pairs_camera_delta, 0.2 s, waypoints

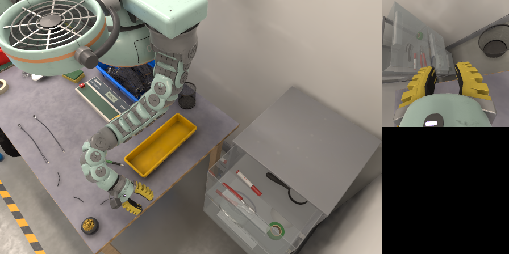R -157 251 933, 72 59 37, -66 75 7, 38. Camera 1087, 0 -57 -82

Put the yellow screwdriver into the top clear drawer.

position x=-44 y=-25 z=+13 rotation rx=-3.5 ry=-8.3 rz=+4.6 grip=-1
